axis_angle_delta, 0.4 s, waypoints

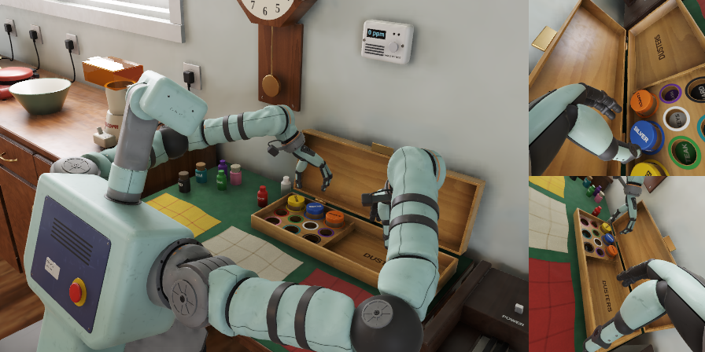R 480 -349 202, 0 0 -100, 70 72 0, 81, tips 13 -10 103, 18 89 104, 3 90 105. L 669 -33 115, 1 0 -100, -56 83 -1, 50, tips 13 -9 105, 18 -71 106, 3 -71 105. Base. Camera -282 -744 733, 66 61 -45, 68 -73 0

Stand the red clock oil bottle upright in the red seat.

right position: 0.0 0.0 0.0; rotation: -0.90 -0.12 -0.43 0.1
left position: -1.5 10.9 -0.1; rotation: 0.14 0.98 -0.10 0.6; gripper: 4.6; thumb: 0.0 -0.3 -0.1; index: 0.0 0.3 0.0; middle: 0.1 0.2 0.0
base: 0.0 0.0 0.0
